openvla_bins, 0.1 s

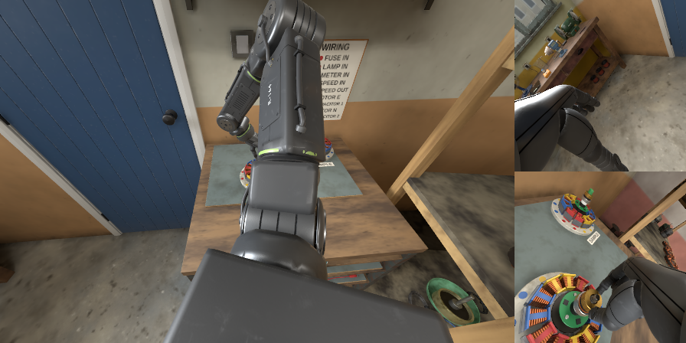R 14 -55 690, 1 73 68, 100 -7 6, 9, tips 9 25 104, 13 56 105, 5 38 53, -8 36 47, -19 35 43. L -505 398 70, 0 73 68, 97 18 -19, 81, tips 13 10 103, 18 -89 104, 3 -90 105, -11 -90 102, -24 -88 86. Base. Head -75 43. Camera 1405, 0 -73 -68

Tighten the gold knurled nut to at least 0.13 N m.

128 128 128 128 128 128 0 128 128 128 128 128 128 128 128 128 128 128 128 128 128 128 128 128 128 128 128 128 255 128 128 128 128 128 128 128 128 128 128 128 128 128 128 128 128 128 128 128 128
